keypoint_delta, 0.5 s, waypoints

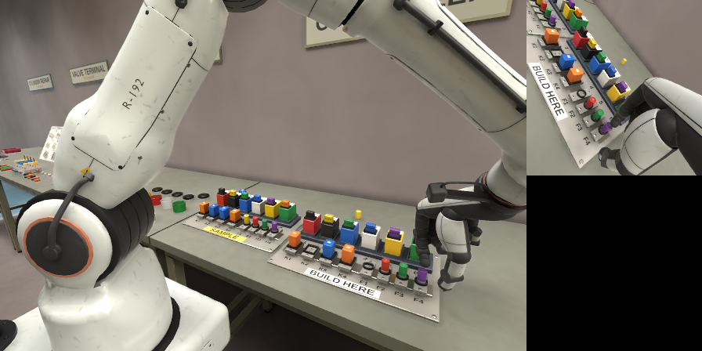R 316 323 429, 1 100 1, 6 -1 100, 25, tips 21 34 176, 22 99 178, 9 62 105, -14 56 92, -30 56 83. Base. Camera 1150, -1 28 96, 100 4 0

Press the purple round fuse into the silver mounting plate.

R497526496497500493498501502t500500500i500500500m500500501r500501502l500499502 B500500500
